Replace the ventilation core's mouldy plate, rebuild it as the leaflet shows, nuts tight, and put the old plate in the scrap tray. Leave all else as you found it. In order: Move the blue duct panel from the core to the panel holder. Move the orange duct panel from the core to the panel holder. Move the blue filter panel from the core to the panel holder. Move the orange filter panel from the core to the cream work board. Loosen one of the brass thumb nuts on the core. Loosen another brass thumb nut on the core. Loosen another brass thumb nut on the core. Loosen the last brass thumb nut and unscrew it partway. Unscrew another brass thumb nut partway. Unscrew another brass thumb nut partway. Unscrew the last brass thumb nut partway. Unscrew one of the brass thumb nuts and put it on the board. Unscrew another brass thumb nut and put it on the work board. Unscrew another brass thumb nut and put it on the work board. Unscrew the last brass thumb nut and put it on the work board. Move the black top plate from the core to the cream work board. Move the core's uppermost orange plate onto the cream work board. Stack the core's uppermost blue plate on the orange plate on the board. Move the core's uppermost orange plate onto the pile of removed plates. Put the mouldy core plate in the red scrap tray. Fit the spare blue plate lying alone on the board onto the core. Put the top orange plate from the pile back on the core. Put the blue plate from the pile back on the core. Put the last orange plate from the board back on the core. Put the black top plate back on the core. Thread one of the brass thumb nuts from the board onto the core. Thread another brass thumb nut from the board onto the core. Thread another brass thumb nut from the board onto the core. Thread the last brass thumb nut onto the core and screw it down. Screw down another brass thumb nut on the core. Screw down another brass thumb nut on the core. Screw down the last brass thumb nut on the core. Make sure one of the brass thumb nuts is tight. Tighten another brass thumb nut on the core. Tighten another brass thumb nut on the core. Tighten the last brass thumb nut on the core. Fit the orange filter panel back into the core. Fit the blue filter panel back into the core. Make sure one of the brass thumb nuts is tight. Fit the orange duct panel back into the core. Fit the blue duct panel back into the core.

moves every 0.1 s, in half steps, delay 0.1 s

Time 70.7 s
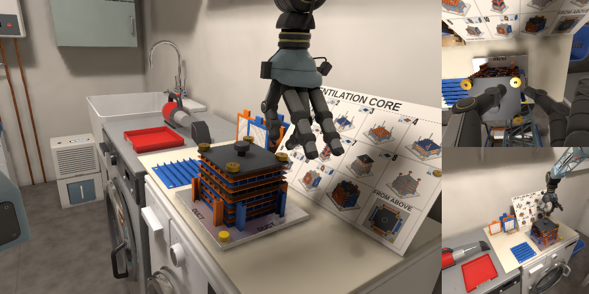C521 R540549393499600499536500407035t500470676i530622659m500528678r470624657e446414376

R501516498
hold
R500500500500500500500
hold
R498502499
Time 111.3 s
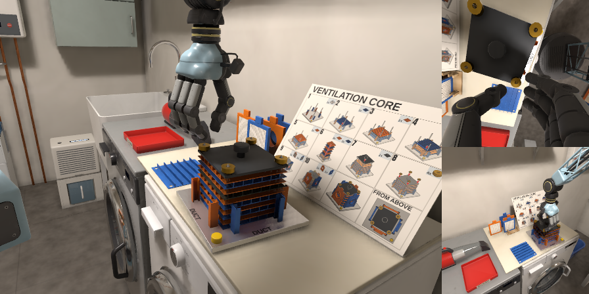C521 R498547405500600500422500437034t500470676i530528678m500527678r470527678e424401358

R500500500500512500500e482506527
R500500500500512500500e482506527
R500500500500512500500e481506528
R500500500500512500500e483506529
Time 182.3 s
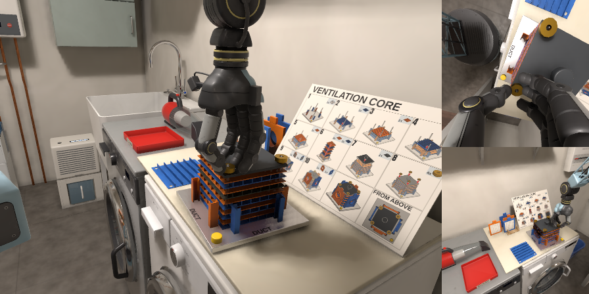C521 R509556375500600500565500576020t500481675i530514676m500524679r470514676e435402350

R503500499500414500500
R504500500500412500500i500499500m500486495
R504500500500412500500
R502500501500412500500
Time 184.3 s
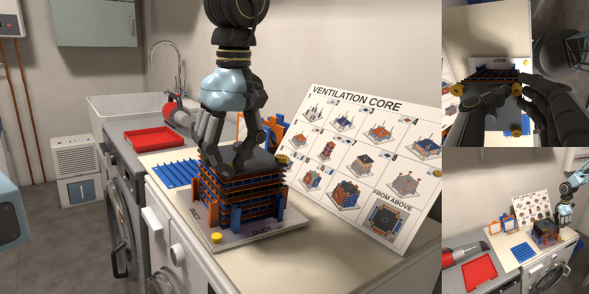C521 R511556376500600500407500463020t500480675i530514676m500524679r470514677e441402338

R498502499500484500500e518504464
R498502499499484502500e519506463
R498502499501484503500e519508463
R498502499502484501500e520508461
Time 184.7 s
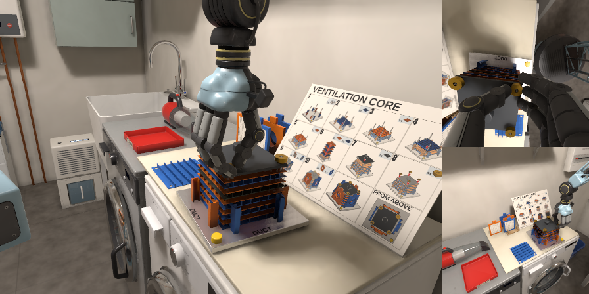C521 R511556376501600499412500452020t500480676i530514676m500524679r470514677e444403331

R498500499500484500500e520508461
R498500499500488500500
hold
hold
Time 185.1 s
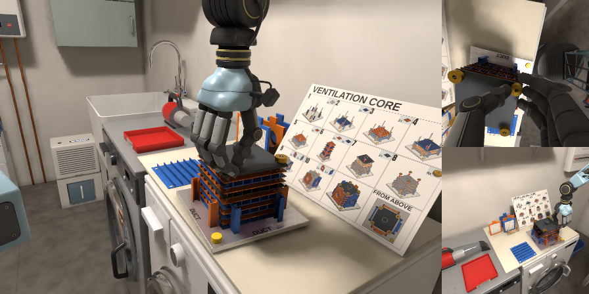C521 R511556376501600500418501442020t500480675i530514676m500524679r470514677e447404324

hold
Rt500506498m500491497e508504491
R498498499t500501500m500498500
R498492499t500499500m500501500
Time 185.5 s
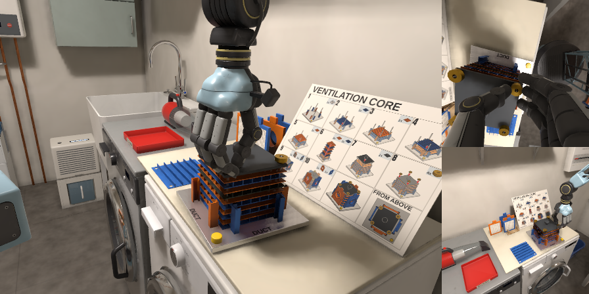C521 R511556376501600500419501442020t500480676i530514676m500524679r470514677e448404323

R497486501499504502500i500501500r500501500
R500484500499522502500t500499500i500502500m500501500r500502500
R503488499500544500500t500497500i500505501m500502500r500505501
R501494498500566500500t500493500i500509501m500505499r500509501
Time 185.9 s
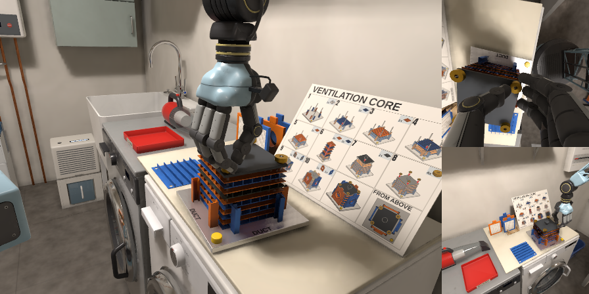C521 R510553376500600500415500448022t500479676i530515676m500524679r470515677e446403323

R500498500500582500500t500492500i500511501m500505499r500510501
R501498498500590500500i500509501m500503499r500508501
R501498498500592500500i500505501m500501500
R499500497500590500500t500498500m500499500
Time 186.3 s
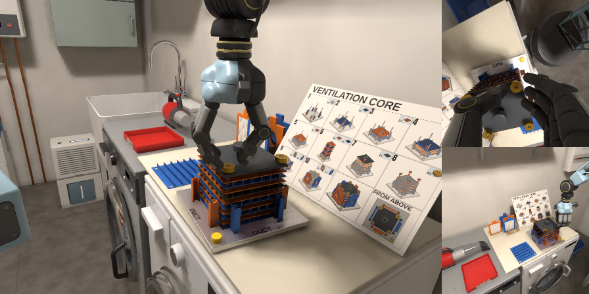C521 R511553375500600500400500502033t500472676i530525677m500529678r470525678e443402328

R498500499500590500500
R500500500500590500500r500501500
R498500499500588500500
R498500499500588500500
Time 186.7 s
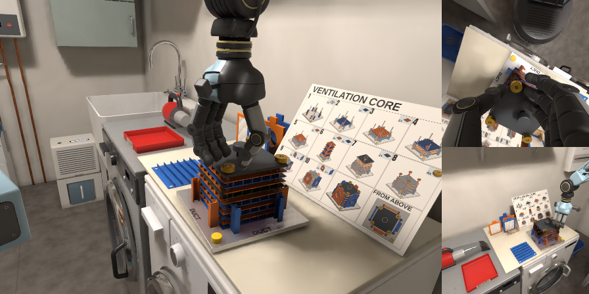C521 R510553375500600500423500564034t500470676i530527678m500528678r470527678e441402331

R498500499500588500500
R498500499500586500500
R498500499500586500500
R498500499500588500500
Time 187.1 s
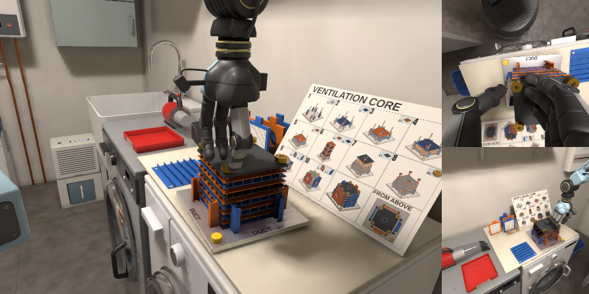C521 R510553375500600500479500598034t500470676i530527678m500528678r470527678e439401335

R497500501500588500500
R497500501500586500500
R500500500500586500500
R500498500500586500500e497500505
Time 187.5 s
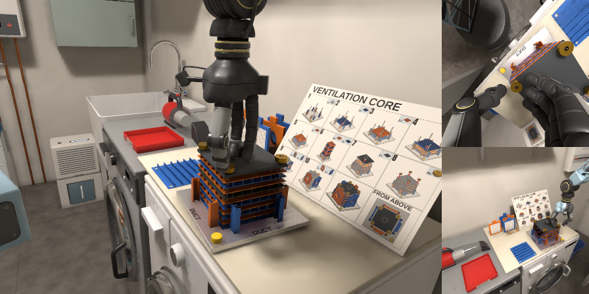C521 R510553375500600500542500591034t500470676i530527678m500528678r470527678e438401338

R499498502500588500500
R499500502500588500500
R498500503500586500500
R499500502500586500500
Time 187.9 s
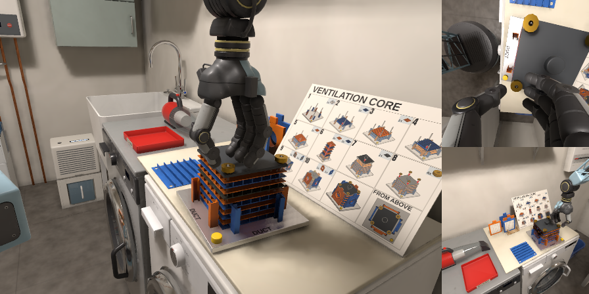C521 R510553375500600500589500546034t500470676i530527678m500528678r470527678e437401339

R500500500501588498500
R500500500501588498500
R499500502500586500500
R501500503500586500500
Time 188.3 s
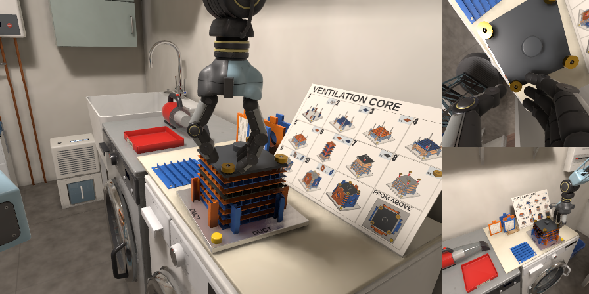C521 R510553375500600500598500482034t500470676i530527678m500528678r470527678e435401342

R502500501500586500500
R502500501500588500500
R502500501500588500500
R501500503500586500500
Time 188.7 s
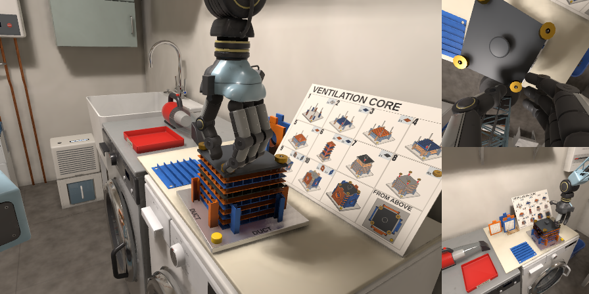C521 R510553376500600500568500426034t500470676i530527678m500528678r470527678e435401345

R501500503500586500500
R502500501500586500500
R503500499500588500500
R501500498501588498500e496500502
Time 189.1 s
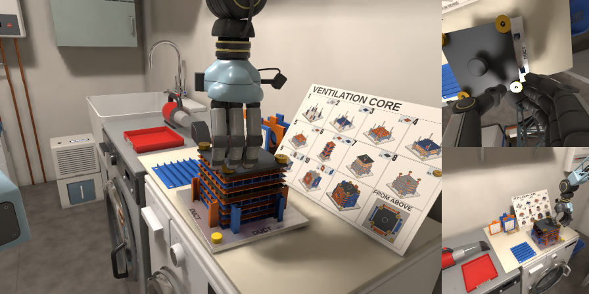C521 R510553376500600500509500400034t500470676i530527678m500528678r470527678e434401347

R501500498501586498500
R501500498500586500500
R502500501500586500500
R502500501500572500500
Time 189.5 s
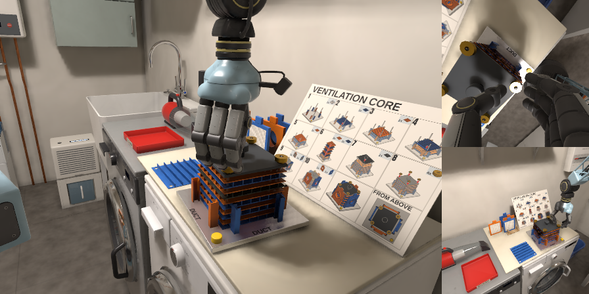C521 R510553376500600500447500415034t500470676i530527678m500528678r470527678e433401349

R501500498500544500500
R500500500500522500500
R500500500500516500500
R498500499500514500500
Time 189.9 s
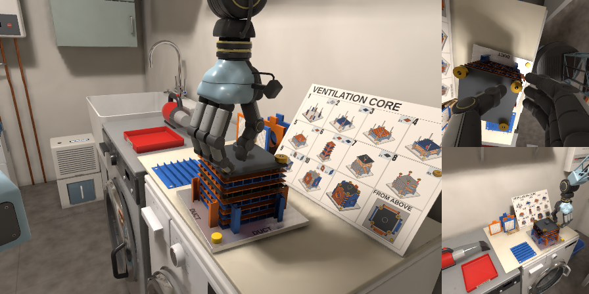C521 R511553376500600500419500441034t500470676i530527678m500528678r470527678e433401351

R500500500500514500500
R500500500500516500500
R500500500500516500500
R501500498500516500500
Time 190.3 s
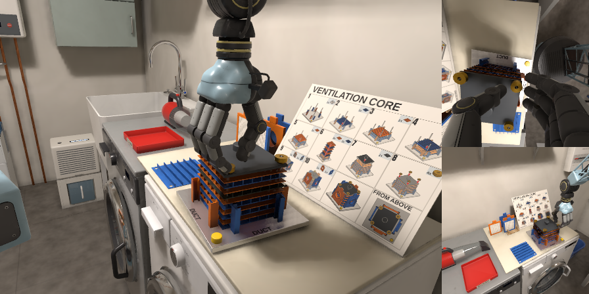C521 R511553376501600500413500451034t500470676i530527678m500528678r470527678e432401351

R501500498500516500500
R500500500499516502500e493502519
R497500501499516502500e488504532
R499500502500516500500e485504538
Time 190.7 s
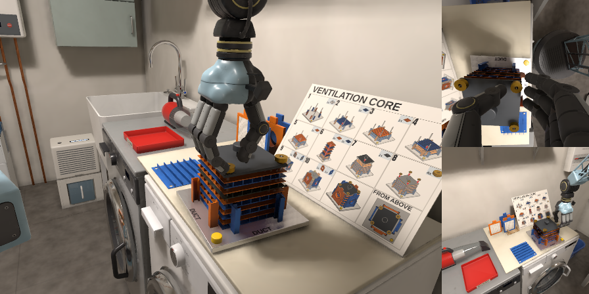C521 R511553375500600500408500462034t500470676i530527678m500528678r470527678e432402353

R501500498500516500500e485506542
R501500498500518500500e483508546
R501500503500518500500e483510546
R500500500500518500500e484510548
